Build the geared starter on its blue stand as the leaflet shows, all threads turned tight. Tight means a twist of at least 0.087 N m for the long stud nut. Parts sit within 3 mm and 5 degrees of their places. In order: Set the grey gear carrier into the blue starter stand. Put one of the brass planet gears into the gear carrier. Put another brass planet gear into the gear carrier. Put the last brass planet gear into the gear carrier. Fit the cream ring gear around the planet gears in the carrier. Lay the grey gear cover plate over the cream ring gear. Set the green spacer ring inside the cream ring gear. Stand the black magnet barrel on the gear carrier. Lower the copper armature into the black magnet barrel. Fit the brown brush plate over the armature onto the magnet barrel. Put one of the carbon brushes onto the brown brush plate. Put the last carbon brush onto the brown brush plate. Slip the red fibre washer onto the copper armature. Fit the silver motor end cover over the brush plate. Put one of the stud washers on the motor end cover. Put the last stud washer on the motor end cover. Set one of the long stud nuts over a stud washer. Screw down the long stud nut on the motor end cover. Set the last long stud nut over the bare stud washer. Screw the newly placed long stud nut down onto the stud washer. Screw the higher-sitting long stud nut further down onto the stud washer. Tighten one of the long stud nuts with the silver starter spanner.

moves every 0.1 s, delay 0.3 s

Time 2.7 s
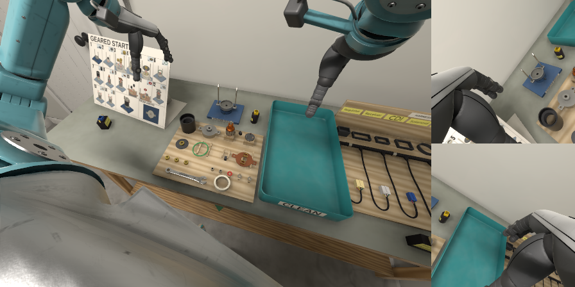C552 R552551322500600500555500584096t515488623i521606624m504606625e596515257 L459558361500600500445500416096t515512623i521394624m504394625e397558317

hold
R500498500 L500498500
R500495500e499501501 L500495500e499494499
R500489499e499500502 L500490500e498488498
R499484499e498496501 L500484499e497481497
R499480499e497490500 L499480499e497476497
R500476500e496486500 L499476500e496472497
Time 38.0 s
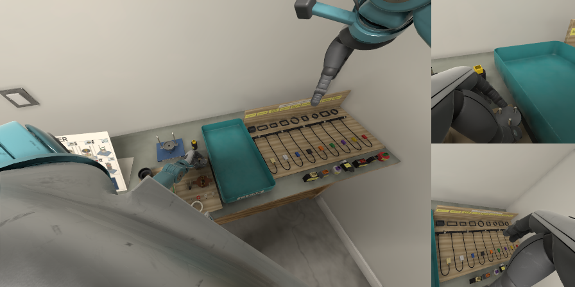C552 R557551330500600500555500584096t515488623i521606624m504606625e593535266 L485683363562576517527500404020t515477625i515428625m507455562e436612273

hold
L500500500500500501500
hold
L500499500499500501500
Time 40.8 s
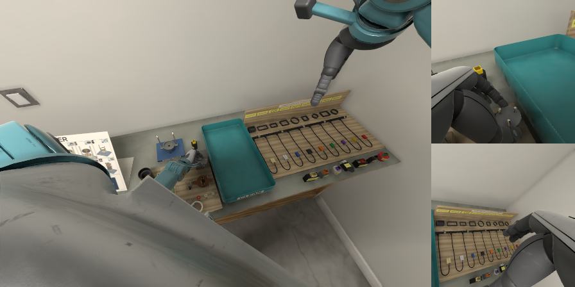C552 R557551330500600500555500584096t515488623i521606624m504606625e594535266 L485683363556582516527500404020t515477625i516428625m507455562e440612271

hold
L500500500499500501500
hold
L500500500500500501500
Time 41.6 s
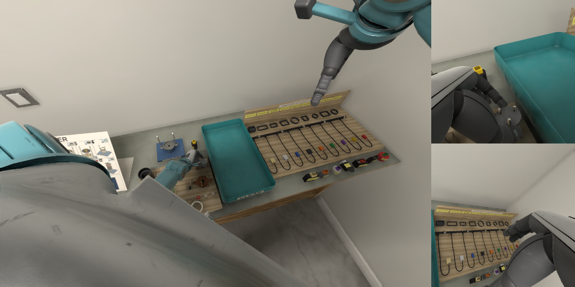C552 R557551330500600500555500584096t515488623i521606624m504606625e594535266 L485683363554583515527500404020t516476624i515428625m507455562e441613271

hold
L500500500499500501500
hold
L500499500500500501500
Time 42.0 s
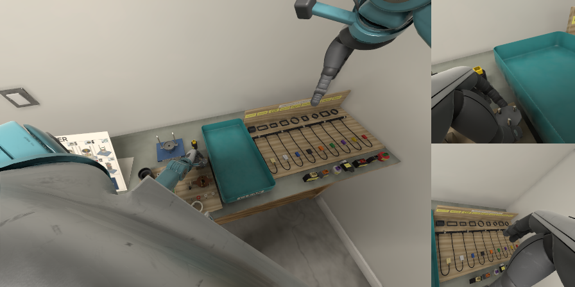C552 R557551330500600500555500584096t515488623i521606624m504606625e594535266 L485683363553584515527500404020t516476624i515428625m507455562e442613271

hold
L500500500500500501500
hold
L500500500500500501500t499493499i501508499
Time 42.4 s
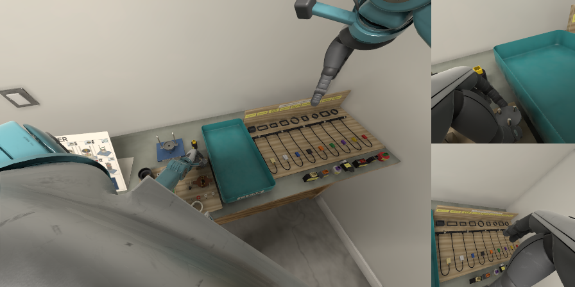C552 R557551330500600500555500584096t515488623i521606624m504606625e594535266 L485683363552584514527500404020t516476624i515428625m507455562e442613271

hold
L500499500500500501500
L500499500499500501500
hold
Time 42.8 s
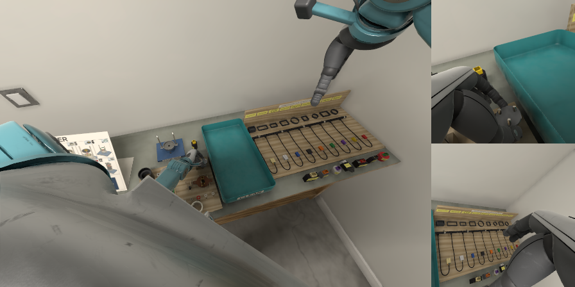C552 R557551330500600500555500584096t515488623i521606624m504606625e593535266 L485683363551585514527500404020t516476624i515428625m507455562e443613271

L500500500500500501500
hold
L500500500500500501500
hold
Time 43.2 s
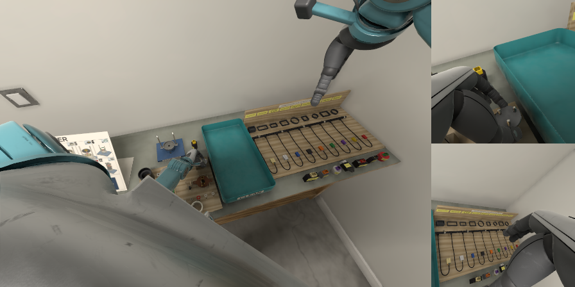C552 R557551330500600500555500584096t515488623i521606624m504606625e593535266 L485683363550586514527500404020t515477624i515429625m507455562e443613271

hold
hold
hold
L500500500500500501500
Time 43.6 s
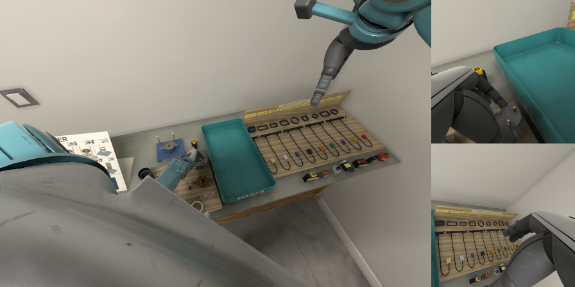C552 R557551330500600500555500584096t515488623i521606624m504606625e593535266 L485683363549586514527500404020t515477624i515429625m507455562e444613270

hold
L500499500499500501500
hold
L500500500500500501500
L500500500500500501500
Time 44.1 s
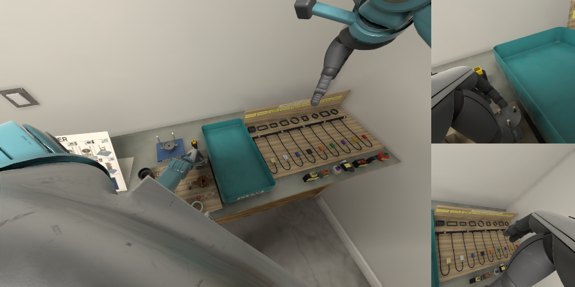C552 R557551330500600500555500584096t515488623i521606624m504606625e593535266 L485683363548586514527500404020t515477624i515429625m507455562e444613270

hold
L500500500500500501500
hold
L500500500500500501500t501492499
